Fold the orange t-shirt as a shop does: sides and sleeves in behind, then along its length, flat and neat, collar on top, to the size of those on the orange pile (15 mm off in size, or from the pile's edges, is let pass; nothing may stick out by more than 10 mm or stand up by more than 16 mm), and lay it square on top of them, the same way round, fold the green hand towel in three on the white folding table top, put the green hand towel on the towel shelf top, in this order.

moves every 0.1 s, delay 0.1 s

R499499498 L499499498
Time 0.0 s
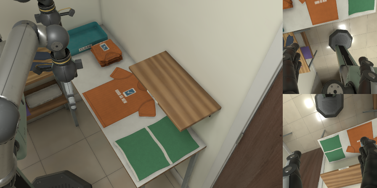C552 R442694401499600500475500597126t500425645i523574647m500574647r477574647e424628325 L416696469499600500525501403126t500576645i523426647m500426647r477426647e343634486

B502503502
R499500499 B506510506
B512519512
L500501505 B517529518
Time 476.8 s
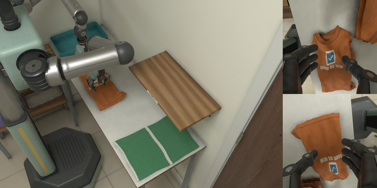C552 R444814508500600500408500461052t500464645i523534647m500534647r477534647e484705459 L419814560499600500593500537052t500535645i523466647m500466647r477466647e383711615

R504499495500493500500 L497499496500491500500
R503499496500493500500 L497499496500492500500
R503499497500493500500 L498499496500492500500
R502500498500496500500 L498499497500494500500
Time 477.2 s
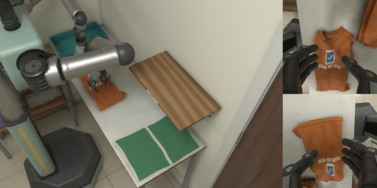C552 R446814506500600500413500451052t500464645i523534647m500534647r477534647e485704456 L418814559499600500587500549052t500535645i523466647m500466647r477466647e384712615

R501500498500498499500
hold
R499499499500500500500
hold
hold
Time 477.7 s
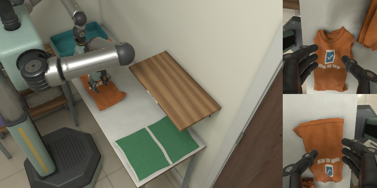C552 R446814506500600500415500448052t500464645i523534647m500534647r477534647e485704456 L418814559499600500585500552052t500535645i523466647m500466647r477466647e384712615

hold
hold
R500499499
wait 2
R500500499
hold
B499500500
B490500504
B476500510
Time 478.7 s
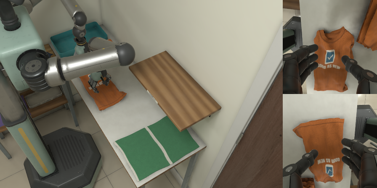C552 R447814506500600500415500448052t500464645i523534647m500534647r477534647e485704456 L417814558499600500585501552052t500535645i523466647m500466647r477466647e384712615

B464500515
B462500515
B470500512
B486500506
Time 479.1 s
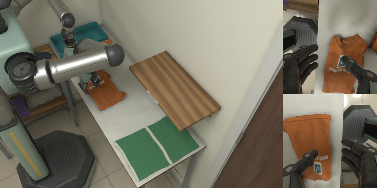C552 R431813502501600500417501445052t500464645i523534647m500534647r477534647e474704454 L400813553500600500583500555052t500535645i523466647m500466647r477466647e367712610

R507503502
hold
hold
hold
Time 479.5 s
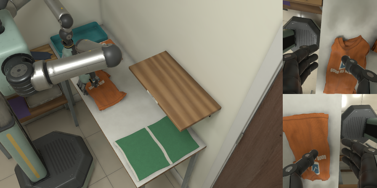C552 R432815503500600499417499444052t500464645i523534647m500534647r477534647e471704454 L400815554499600500583501556052t500535645i523466647m500466647r477466647e362712608

hold
hold
hold
L502501500
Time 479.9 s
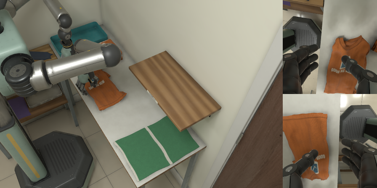C552 R430814502500600500417500444052t500464645i523534647m500534647r477534647e472704454 L399814553500600500583500556052t500535645i523466647m500466647r477466647e362712608

hold
R500500498t500502500i500498500m500498500r500498500 L500499499t500498500i500502500m500502500r500502500
R505501495t500505500i500495500m500495500r500495500 L502500501t500494500i500505500m500505500r500505500
R511503493500501500500i500495500m500495500r500495500 L506502503500501500500i500505500r500505500
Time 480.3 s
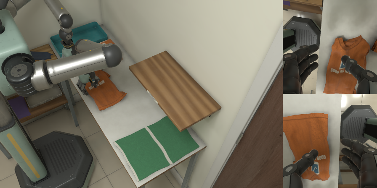C552 R431814502500600500417500444050t500465645i523533647m500533647r477534647e472704454 L400814553499600500583501556051t500535645i523467647m500467647r477467647e363712608

R516506491t500501500i500499500m500499500r500499500 L510504504t500498500i500501500m500501500r500501500
R519508489500501500500t500505499i500497499m500497499r500497499 L512506505500502499500t500495499i500503500m500503500r500503500
R519510490501502500500t500502500i500498500m500498500r500498500 L512509506t500499500i500502500m500501500r500502500
R516512491501502500500t500503500i500498500m500498500r500498500 L511511506500502500500t500497500
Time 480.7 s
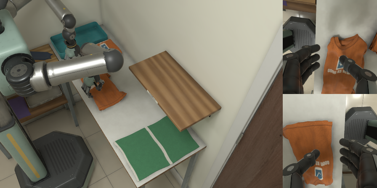C552 R439817498500600500416500446042t500469645i523529647m500529646r477530646e473705448 L404817556500600500584500554042t500530645i523471647m500470647r477471647e363713608

R513514492500502500500t500507498i500496499m500496499r500496499 L509512504500502500500t500501500m500501500
R511515494t500501500i500500499m500500501r500499500 L506514503501502499500
R507516497500501500500t500499500i500501500m500501500 L504516502t500501500
R503517499500501500500t500497501 L502516502500501500500
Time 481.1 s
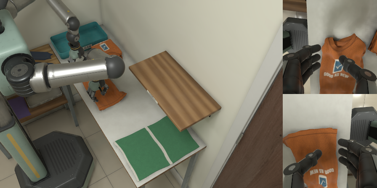C552 R444824495500600500415500448037t500473644i523527646m500527647r477527646e475709442 L408823558500600500586500552041t500530645i523472647m500471647r477472647e365716607

R501518500 L501517501
R500518500 L500517500
R500516500e499509504 L499517500
R500514500e498508506 L500514499
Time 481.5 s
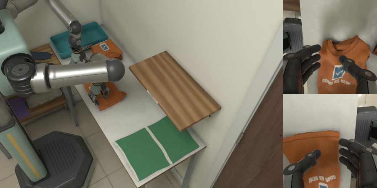C552 R445832495500600500414500448040t500471645i523528646m500528646r477528647e474714443 L409831558500600500586500551041t500530645i523472647m500471647r477472647e366721606

R500508500 L499508499
R499502499
hold
hold
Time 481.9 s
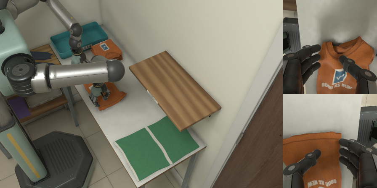C552 R445835495500600500414500448040t500471645i523528646m500528646r477528647e474716444 L409834558500600500586500551041t500530645i523472647m500471647r477472647e367724605

R499502499 L501502498
R499505499 L501504497
R500507500 L501506497
R501508500 L501508496
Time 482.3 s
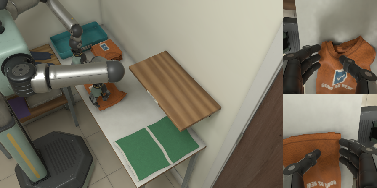C552 R445837495500600500414500448040t500471645i523528646m500528646r477528647e474717444 L409835558500600500586500551041t500530645i523472647m500471647r477472647e367724605

R500509499 L502508495
R500508499 L502507495
R500507499 L501507496e506503496
R500506499 L500506497
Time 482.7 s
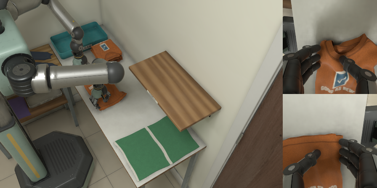C552 R445841495500600500414500448040t500471645i523528646m500528646r477528647e473720445 L410839556500600500586500551041t500530645i523472647m500471647r477472647e369727603

R499503499
L500500499
hold
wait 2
R500501499 L499500499
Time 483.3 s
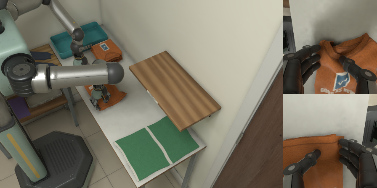C552 R445842495500600500414500448040t500471645i523528646m500528646r477528647e473721445 L411840555500600500586500551041t500530645i523472647m500471647r477472647e370727602

L499502499
hold
R499500500 L500502500
R499501500 L500502500
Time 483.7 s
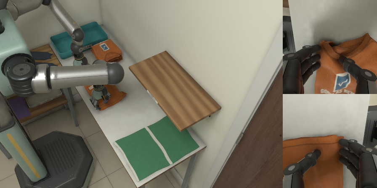C552 R446842495500600500414500448040t500471645i523528646m500528646r477528647e473721445 L410841555500600500586500551041t500530645i523472647m500471647r477472647e370728602

L499502499
L499501499
R500501499 L499501499
hold
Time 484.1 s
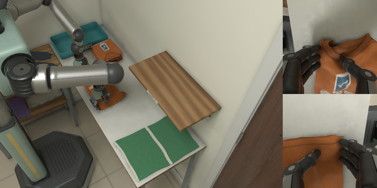C552 R445843495500600500414500448040t500471645i523528646m500528646r477528647e473722445 L411842555500600500586500551041t500530645i523472647m500472647r477472647e370728602

L499502500
R499500499
Lm500501500
hold
hold
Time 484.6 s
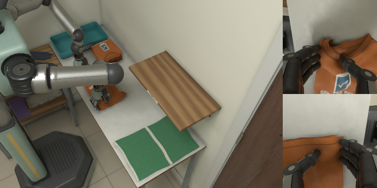C552 R445843495500600500414500448040t500470645i523528646m500528646r477528647e473722445 L410842555500600499586501551040t500530645i523472647m500472646r477472647e370728602

R502500501t500503500i500497500m500497500r500497500 L501501501t500496500i500504500m500503500r500503500
R505501503t500505500i500495500m500496500r500495500 L505501503t500495500i500505500m500505500r500505500
R506501504t500505500m500496500r500495500 L506501504t500495500i500505500
R504501503t500505500i500495500m500496500r500495500 L505502503t500495500i500505500m500505500r500505500
R503501502t500504500i500495500m500496500r500495500 L503501502t500495500i500505500m500504500r500505500
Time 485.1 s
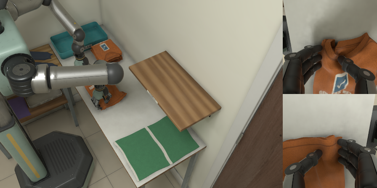C552 R447843496500600500414500448032t500475645i523524646m500525646r477524647e473722446 L412842556500600499586501551032t500526645i523476647m500476646r477475646e371728602

R502501501t500504500m500496500r500495500 L503501502t500495500i500505500m500504500
R502501501t500504500i500495500m500496500r500495500 L503502502t500495500i500505500m500504500r500504500
R503501501t500503501i500495500m500496500r500495500 L502501502t500495500i500505500m500504500r500504500
R502501501t500503501m500496500r500495500 L502501502t500495500i500506500m500504500r500504500
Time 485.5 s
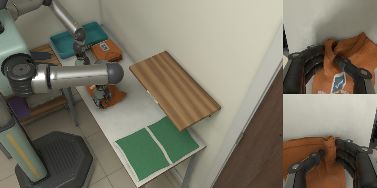C552 R448844497500600500414500448022t500481644i523519646m500520646r477519647e473722446 L414842557500600499586501551022t500520645i523481647m500480646r477479646e371728601

R502501501t500503501i500495500m500496500r500495500 L502502502t500495500i500506500m500504501r500504501
R502502501t500503501i500495500m500496500r500495500 L502502501t500495500i500506500m500504501r500504501
Rt500504501i500495500m500495500r500495500 Lt500495500i500506499m500504500r500504500
Rt500504501i500495500m500495500r500494500 L500502501t500495500i500506500m500505500r500505500
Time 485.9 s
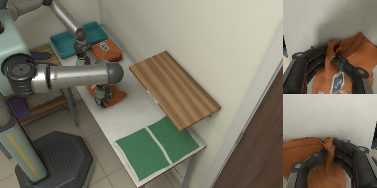C552 R450843498500600500414500448014t500486644i523514647m500517647r477513647e473722446 L415842558500600499586501551013t500515645i523488647m500485647r477483647e372728601

Rt500504500i500495500m500495500r500494500 Lt500495500i500506500m500506500r500505500
R499502499i500494500m500494500r500494500 L500501500t500494500i500506500r500505500
Rt500499500i500494500m500494500r500493499 Lt500494499i500507499m500506499r500505500
Ri500494499m500494499r500493499 L499502500t500499499i500507499m500502499r500505500
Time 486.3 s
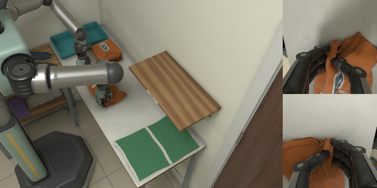C552 R450843498500600500414500448007t500488645i523510647m500513647r477509648e473722446 L415842558500600500586500551006t500512646i523493647m500488647r477487647e372728601

R499501499i500493499m500493499r500493499 Lr500506500
Rt500501500i500494499m500493499 Li500504499r500506500
R500502499i500495500m500493499 Lr500506499
Rm500492499 Lt500495498m500502499r500502499
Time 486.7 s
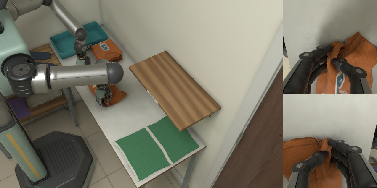C552 R450843498500600500414500448005t500486645i523505647m500509648r477504648e473722446 L415842558500600500586500551007t500513646i523497648m500488647r477491647e372728601

Rt500504499i500498499m500496499 L500501500t500490496i500506497m500505498r500503498
Rt500509496i500495497m500494497r500494497 Lt500486494i500508496m500507497r500506497
Rt500514494i500493496m500491495r500491496 Lt500485493i500508496
Rt500515493i500492496m500490495r500490495 L499501500t500486494
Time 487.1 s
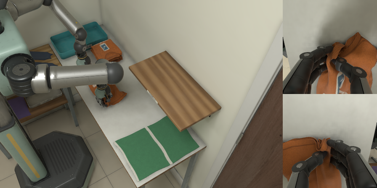C552 R450843498500600500414500448004t500486645i523502647m500508648r477503647e473722446 L415842558500600500586500551005t500511645i523499646m500489647r477493646e372728601

Rt500515494r500491496
hold
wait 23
R499496499 L499495500
R500489499 L499488500
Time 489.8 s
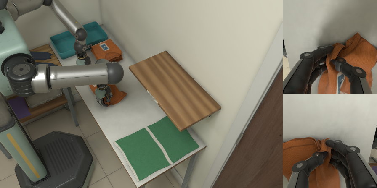C552 R450843498500600500414500448004t500487645i523500646m500508648r477501647e473722446 L415842558500600500586500551005t500511645i523500646m500488647r477493646e372728601

R500484499i500495498 L500484500
R500481500 L499482500m500508497
R500479500 L499479500
R500478499500501500500 L500477500
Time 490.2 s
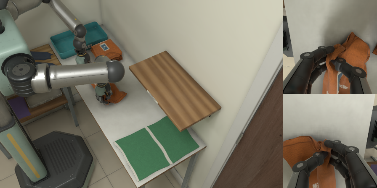C552 R450836498500600500414500448004t500487645i523497645m500508648r477500646e474718445 L415835558500600500586500551005t500510645i523501646m500488647r477493646e371725603

R500477499 L500477499
R500475499 L499475499
R499474499 L499474499
R499473499e500480498 L499473499e500493500
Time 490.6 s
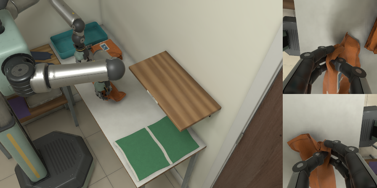C552 R451826498500600500414500449004t500487645i523497644m500508648r477500646e475711442 L415824558500600500586500551005t500510645i523501646m500488647r477494646e369719604

R498472499499500500500 L498472499e499481502
R497471498499500501500 L497471499499499501500
R496470497 L497470497
R496471496499500501500 L495470496e498478500
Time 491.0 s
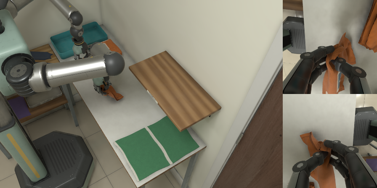C552 R450814498499600500414499449004t500488645i523496644m500509648r477500646e475702440 L414812558499600499585501552005t500510645i523501646m500488647r477494646e368711606

R495470496499500501500 L495470496500500501500e500472499
R495471496499500501500 L495470496499500502500e499475499
R495472497 L494471496e498475498
R494473496499500501500 L494472495e497471497
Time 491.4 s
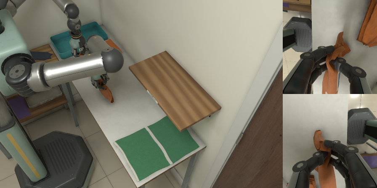C552 R448801496498600499414497449004t500488645i523496644m500509648r477500646e474694437 L412799557498600499585503552005t500510645i523501646m500488647r477494646e367701606

R493473495 L494473495499500501500e497470495
R493474495499500501500 L493474494e496472495
R491476495 L492475494e494479497
R490477494499500501500 L491476494499501501500
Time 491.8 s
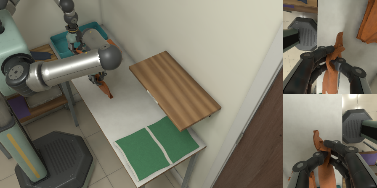C552 R446791495497600498414496449004t500488645i523496644m500509648r477500646e473687434 L410789555497600498585504552005t500510645i523501646m500488647r477494646e364688604

R490478494 L490477494
R491479494500500501500e495484494 L490479494500500501500
R491481494499500501500e493479496 L491482493500500501500e495483496
R491483494499500501500e493482497 L492483493499500501500e495479494
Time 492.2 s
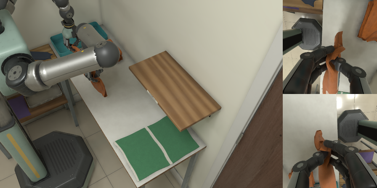C552 R442780492495600497414495449004t500488645i523496644m500509648r477500646e471681431 L405779553496600498586505552005t500510645i523501646m500488647r477494646e361682604

R492486495e496489496 L492485494e494484496
R493488495500500501500e497493496 L493487495
R495493497 L495492497
R498497499 L498497499500500501500
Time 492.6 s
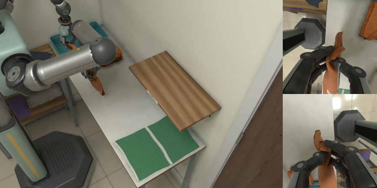C552 R439774491494600497414493449004t500488645i523496644m500509648r477500646e469675429 L402773551495600497585506552005t500510645i523501646m500488647r477494646e358675602

hold
hold
hold
hold
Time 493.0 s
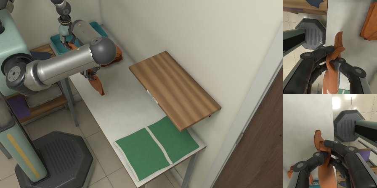C552 R439774491494600496414493449004t500488645i523496644m500509648r477500646e469674429 L402773551494600497585507552005t500510645i523501646m500488647r477494646e358675602

hold
hold
hold
hold
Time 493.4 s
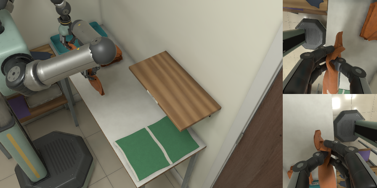C552 R438774491494600496414493449004t500488645i523496644m500509648r477500646e469674429 L402773551494600497585507552005t500510645i523501646m500488647r477494646e358675602

hold
hold
hold
hold
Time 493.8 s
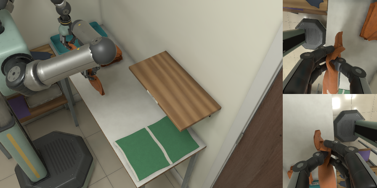C552 R438774491494600496414493449004t500488645i523496644m500509648r477500646e469674429 L402773551494600497585507552005t500510645i523501646m500488647r477494646e358675602

hold
hold
hold
hold
hold
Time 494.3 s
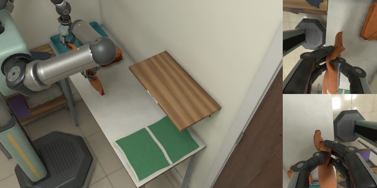C552 R438774491494600496414493449004t500488645i523496644m500509648r477500646e469674429 L402773551494600497585507552005t500510645i523501646m500488647r477494646e358675602

hold
R497499493 L497499493
R495500487 L495500486
R495501483 L495501483
R495501482 L495501482
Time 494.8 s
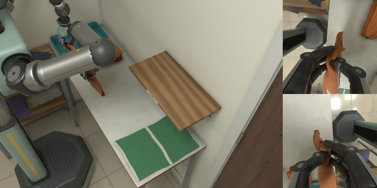C552 R438774488494600496414493449004t500488645i523496644m500509648r477500646e469675427 L401773549494600497585507552005t500510645i523501646m500488647r477494646e359675602

R496502483 L496501482
R497503485 L497502484
R497503486 L498504486
R498504486 L499505486
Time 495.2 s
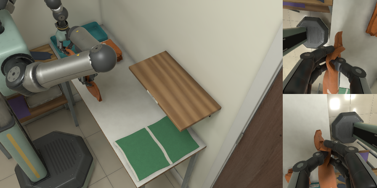C552 R436775480494600497414493449004t500488645i523496644m500509648r477500646e469676421 L400774541494600497585507552005t500510645i523501646m500488647r477494646e364674599

R500505488 L500505487
R500506489 L501505489
R501506491 L502506491
R502507493 L502508493500500499500
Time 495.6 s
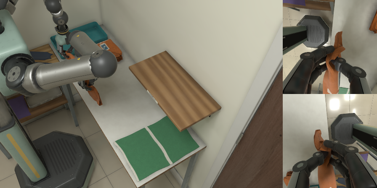C552 R436778475494600497414493449004t500488645i523496644m500509648r477500646e470678416 L400777536494600497585507552005t500510645i523501646m500488647r477494646e370675597

R506509497500500499500 L506510498
R510511501501500498500 L510511502501500498500
R513513504501500498500 L513513504501500498500e508505498
R514513506501500498500 L514513506501500498500
